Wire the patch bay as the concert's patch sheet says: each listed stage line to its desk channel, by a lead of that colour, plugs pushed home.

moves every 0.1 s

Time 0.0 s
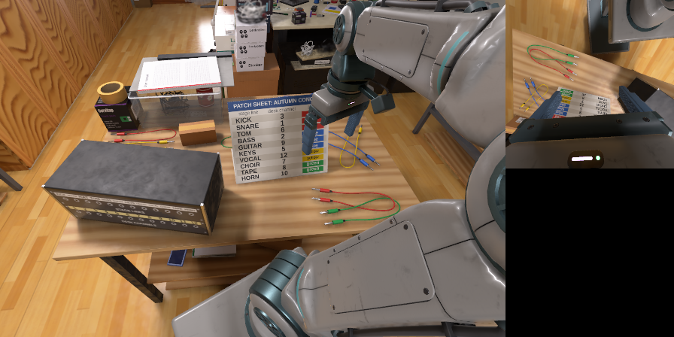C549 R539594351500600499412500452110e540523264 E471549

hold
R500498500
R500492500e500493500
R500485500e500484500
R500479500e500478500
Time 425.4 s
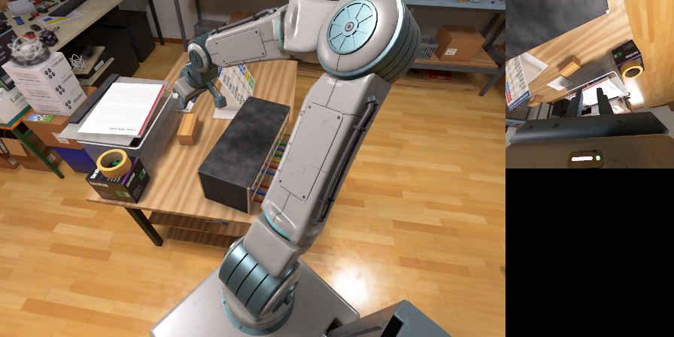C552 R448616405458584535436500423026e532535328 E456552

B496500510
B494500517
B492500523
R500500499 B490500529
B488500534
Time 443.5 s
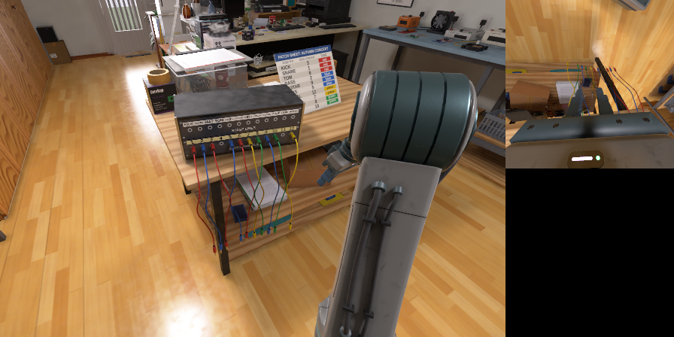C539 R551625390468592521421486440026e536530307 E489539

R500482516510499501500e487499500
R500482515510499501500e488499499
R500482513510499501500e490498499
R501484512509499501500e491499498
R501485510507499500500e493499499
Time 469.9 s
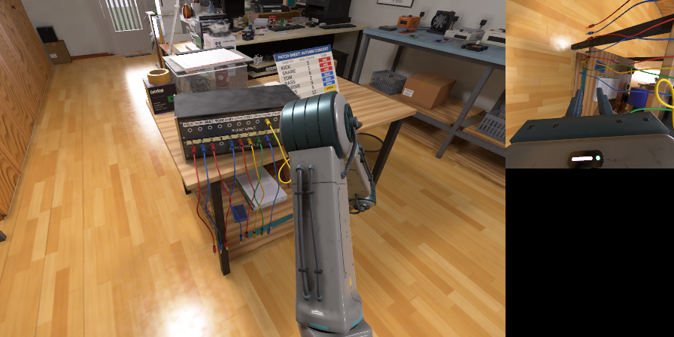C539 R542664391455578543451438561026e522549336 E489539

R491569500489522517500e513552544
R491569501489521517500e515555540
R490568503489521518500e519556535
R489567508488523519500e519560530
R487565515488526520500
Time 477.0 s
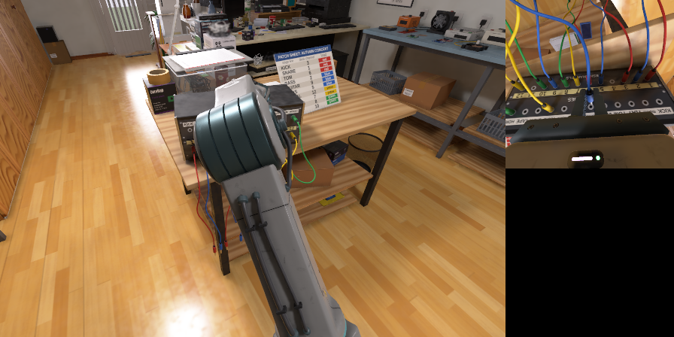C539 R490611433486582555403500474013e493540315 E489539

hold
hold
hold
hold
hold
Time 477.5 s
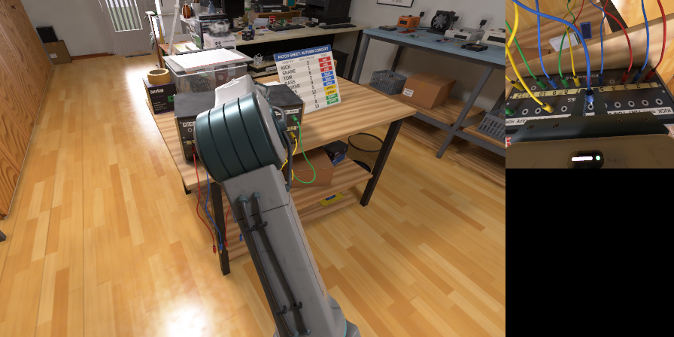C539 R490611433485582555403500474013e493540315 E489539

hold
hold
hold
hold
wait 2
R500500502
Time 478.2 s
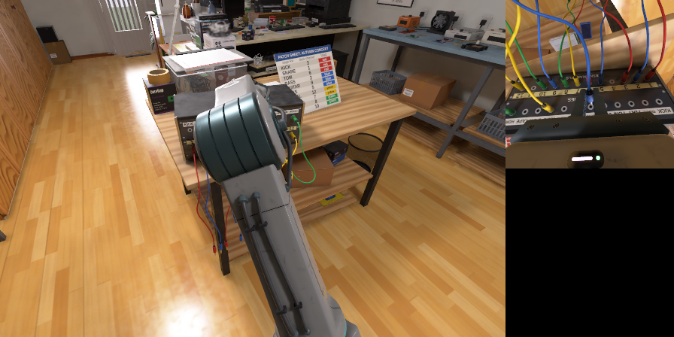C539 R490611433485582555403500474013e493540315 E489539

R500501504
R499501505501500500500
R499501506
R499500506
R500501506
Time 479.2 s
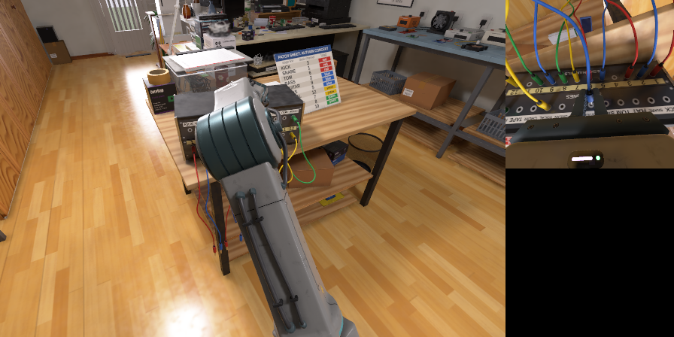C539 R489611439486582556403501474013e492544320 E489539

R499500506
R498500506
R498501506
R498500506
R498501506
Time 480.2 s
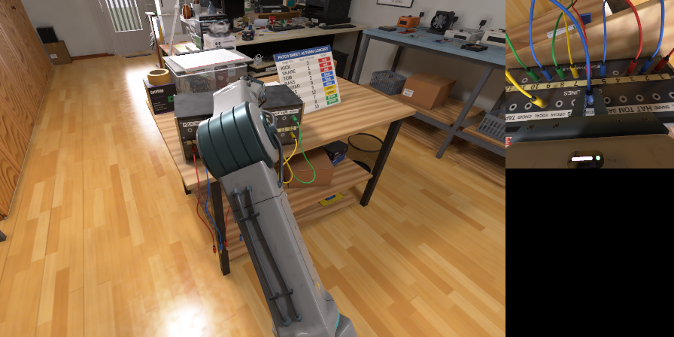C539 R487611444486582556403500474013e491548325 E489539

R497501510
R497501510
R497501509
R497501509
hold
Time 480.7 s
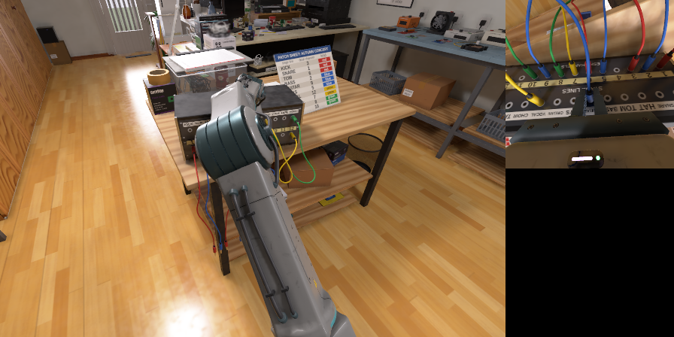C539 R487611447486582555403501474013e490550327 E489539

R497501508
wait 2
R498501504501500501510
R499500501
hold
R501498498
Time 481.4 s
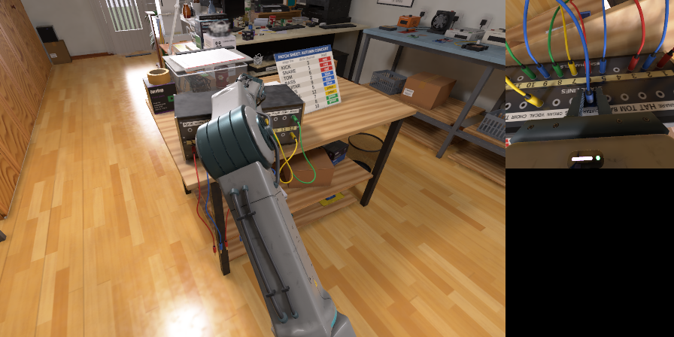C539 R487611447485582555403500475023e491550326 E489539

R502493493
R505487485
R509479469500501503500
R512475454499502506503
R516478441498503511500
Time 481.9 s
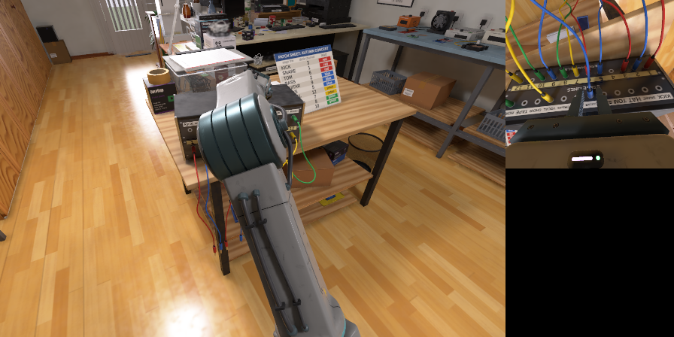C539 R489605437483581556403497475023e495539314 E489539

R518487435497503515504
R520500433494503518500e543468450
R520511433491502519500e541477458
R520527438489500518500e533487473
R521539444487499517500
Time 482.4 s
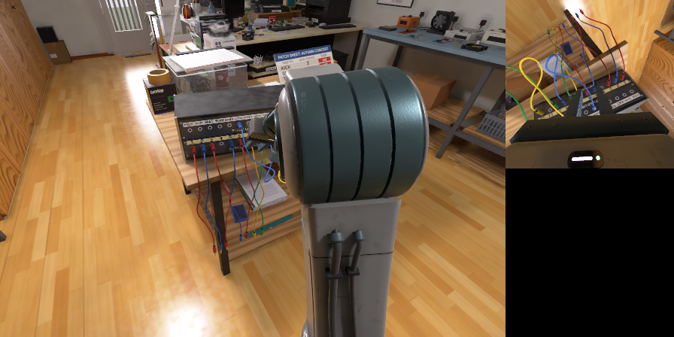C539 R499605401460578549408464482027e515524291 E489539

R520550453485500515500
R518557461484502514500
R516563472483507515500
R514567482483513515500
R511569492483518514500
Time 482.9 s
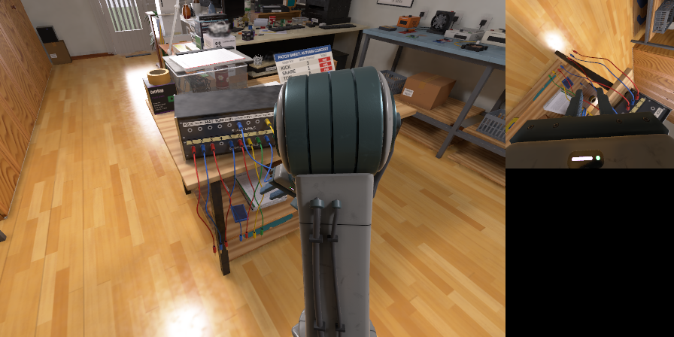C539 R508635382442575533422438505027e515529306 E489539

R508570499483521514500e488539567
R508570504483523515500e492547568
R508570505484524515500
R508570505484524515500
R507570505483523515500
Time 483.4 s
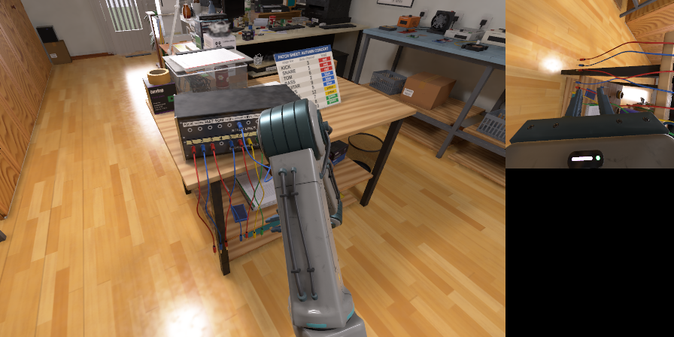C539 R512672383437568536453429552027e513554340 E489539

R507569506482523516500
R507568508482523516500e520566541
R505568514482525517500e521567534
R503566521482527518500e524565526
R502561531482530518500e525560518
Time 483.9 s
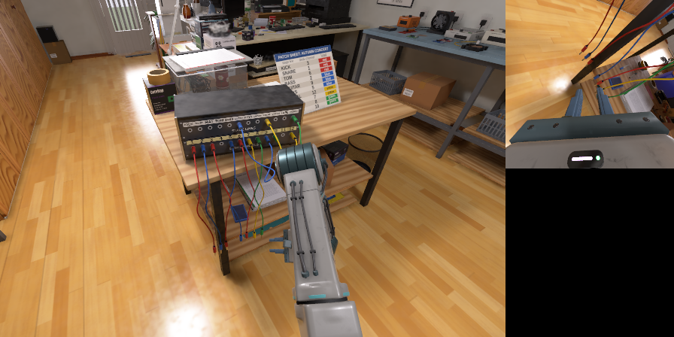C539 R515709389434561544505445583027e525589360 E489539

R501556539482531519500e523555512
R499550547483532519500
R498545552484532519500
R497540553486531519500
R497535550488529518500
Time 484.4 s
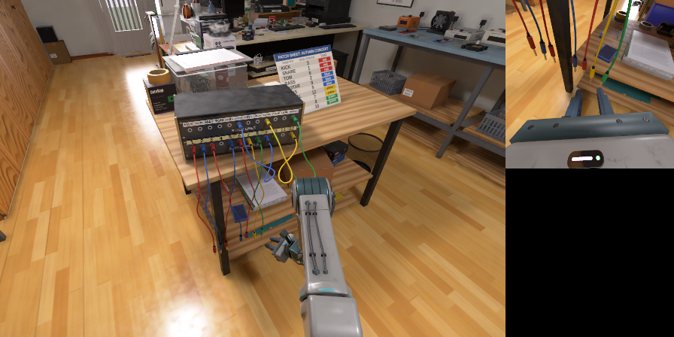C539 R515735413444555562565483574027e536616364 E489539

R498525538492522513500
R499515525495514508500
R499506513498507504500
hold
hold
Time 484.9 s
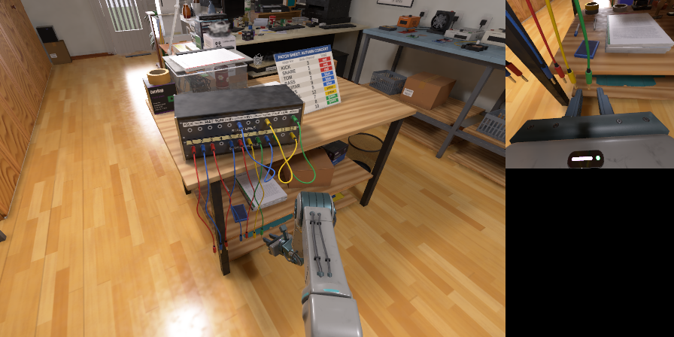C539 R515744424451553569582500557027e538627363 E489539

hold
hold
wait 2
R499499501
hold
hold
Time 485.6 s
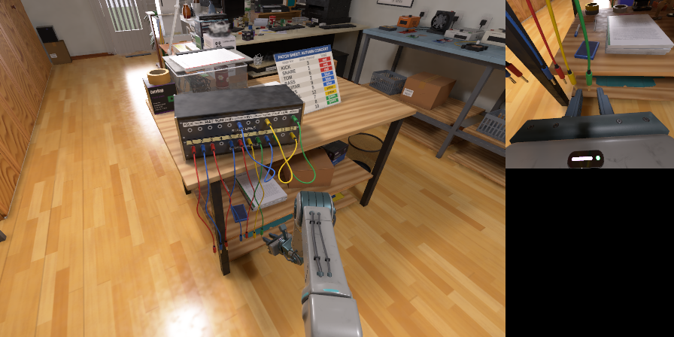C539 R514743424451553570582500558027e538626363 E489539

hold
R498502505500500500507
R494504511
R490504515
R488501516
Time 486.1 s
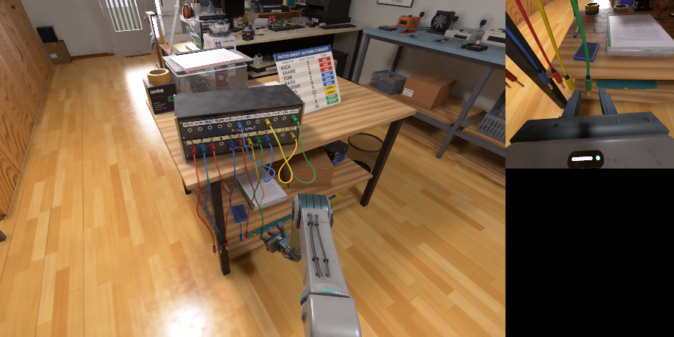C539 R512745428451553570582500558034e537629363 E489539

R489500515
R490500513
R494500509499500500500
R496499506499499500466
hold
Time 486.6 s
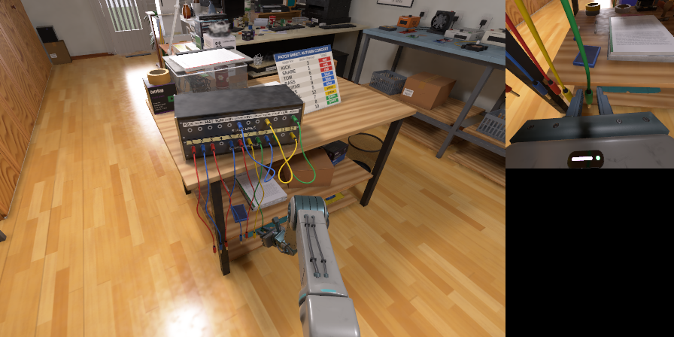C539 R508744434451553569581500558025e534630363 E489539

R501500500
R508497498501499498500e497496501
R517492497503497494500e501488501
R530484492505494488500e505477502
R543477486506491483500e507467502
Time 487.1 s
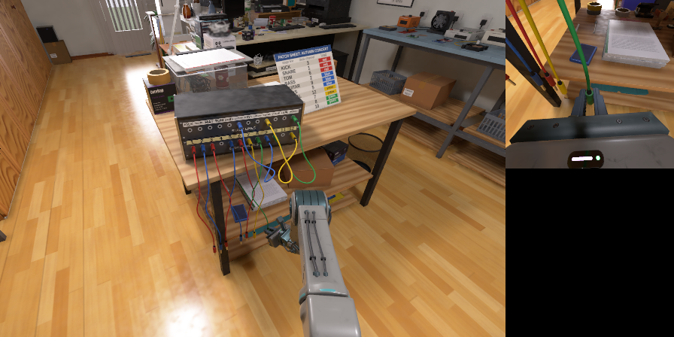C539 R515741432452555569578491562013e535625364 E489539

R548472474506489479500
R546470464506487477500
R538471453504487476500
R530472446502486476500e482455496
R522469442501485476500e474457494
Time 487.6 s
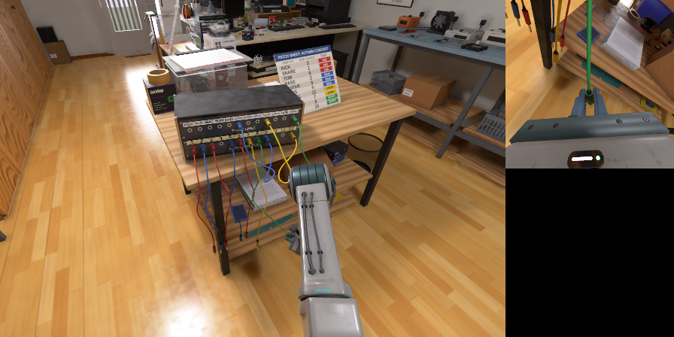C539 R538724409464569563547455576013e532602363 E489539

R518465444500484477500e472456491
R514456451500482477500
R512449460500480478500
R508441473501479480500
R505436484501479481500
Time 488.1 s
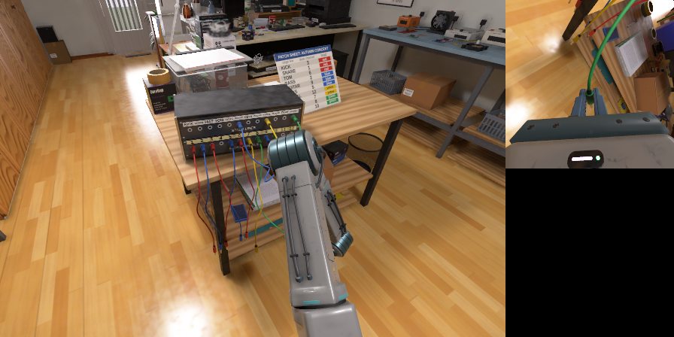C539 R544698388474580554500444583013e519576355 E489539

R503433492501479483500
R502432496502478484500e484441456
R502431498502478485500e488445451
R501431499501478485500e493448447
R502431499501478485500e497453444
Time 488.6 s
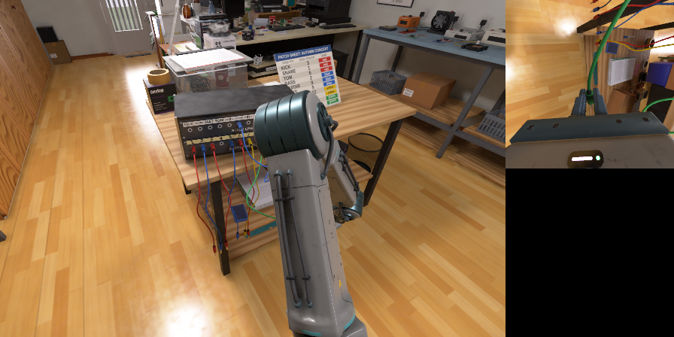C539 R545662386478586546453449572013e511546331 E489539

R502431499501477485500e499460444
R501431502502477486500e501467446
R500432507503477487500e503475452
R498434516504478487500e502483464
R496436526505478487500
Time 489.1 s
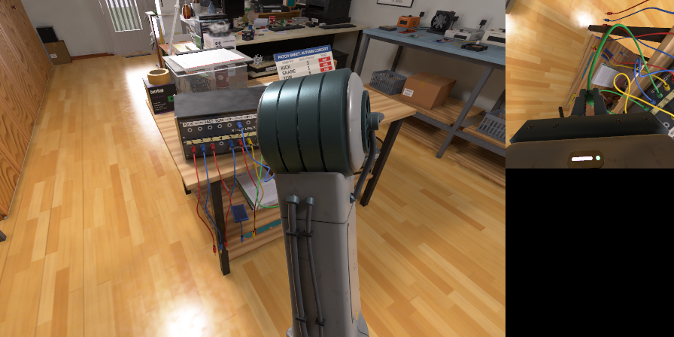C539 R545626390481589543418462542013e512530305 E489539

R492441537507479488500
R490448545508480489500
R487458554509480489500
R486469560509480488500e489517533
R485485564507480487500e488525544
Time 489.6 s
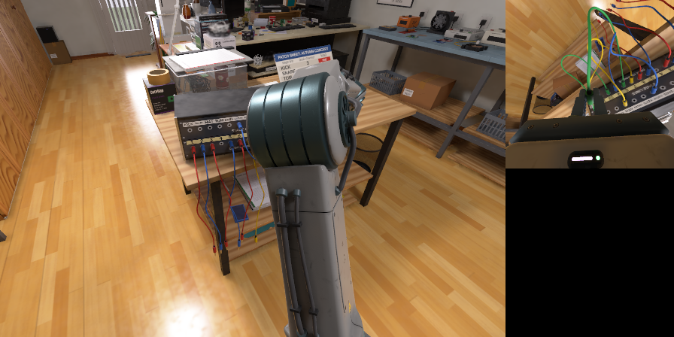C539 R540605413483587547403477508013e509532310 E489539

R483498565505480486500e490532550
R484511561503482487500
R486517554501484489500
R490516540501488492500
R494511525501493495500
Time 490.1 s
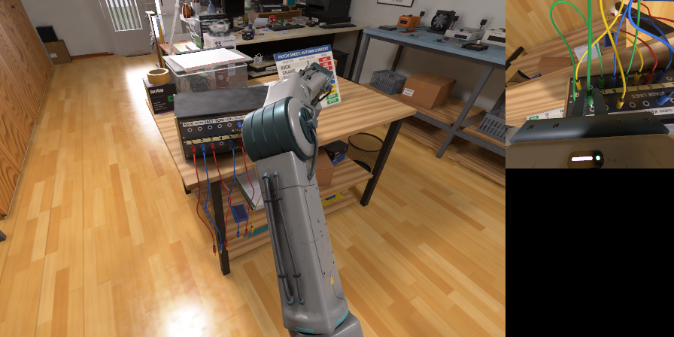C539 R533610443488588545403499476013e507550334 E489539

R497504511501497498500
hold
hold
hold
hold
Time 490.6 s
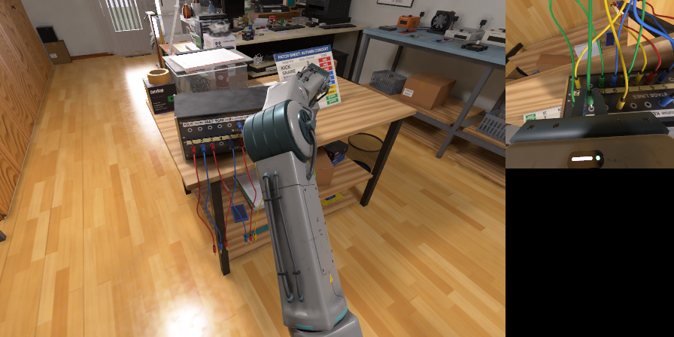C539 R532610445488588545403500474013e507552336 E489539

R500500500
hold
hold
hold
hold
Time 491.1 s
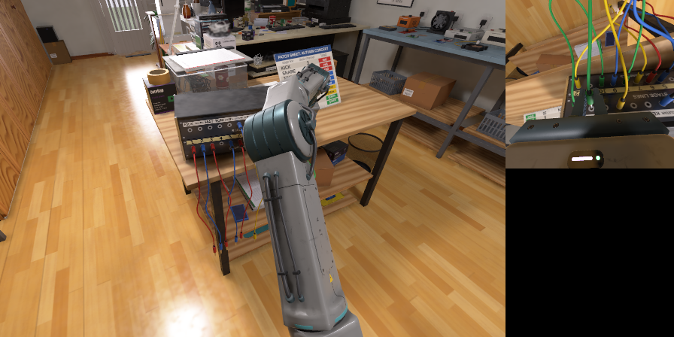C539 R532610445488588545403500474013e507552336 E489539

hold
hold
hold
hold
hold
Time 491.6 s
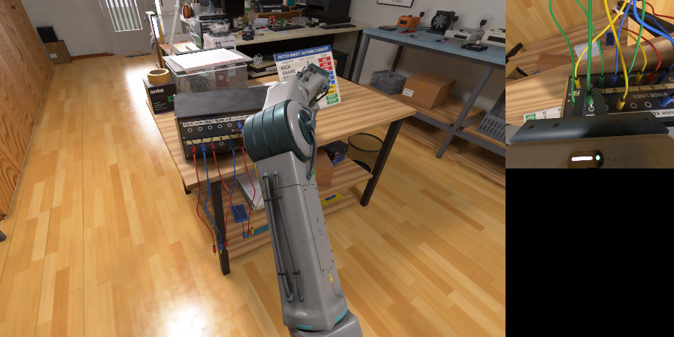C539 R532610445488588545403500474013e507552336 E489539

R500501501
R499501503501500500500
R499502505
R499502505501500500500
R499503506501500501500
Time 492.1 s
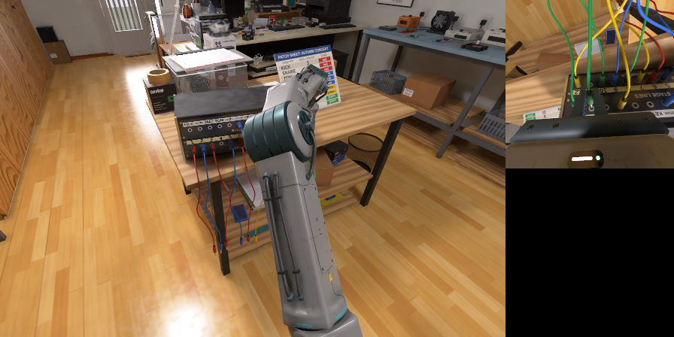C539 R532611447488588547403500474013e508553337 E489539

R498502505
R499502505501500500500
R498500505
R498500506
R499500506
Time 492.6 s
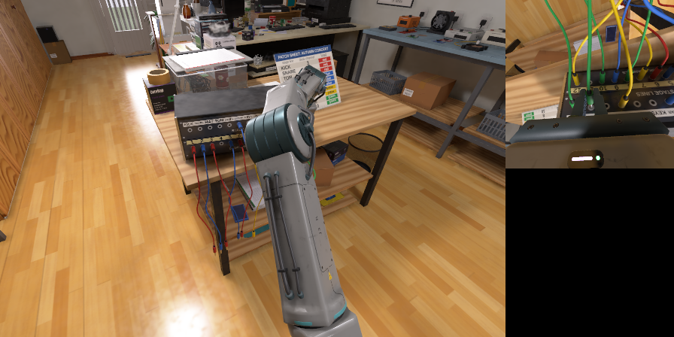C539 R531612450487587547403500474013e508555339 E489539

R499500506
R499500505
R498499506
R498498506
R498498506
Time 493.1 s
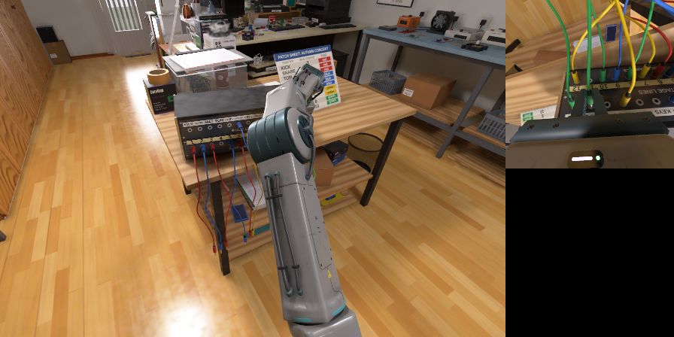C539 R530612453488588547403500474013e509557341 E489539

R498499507
R498498507
R498498507
R498498506
R498498508
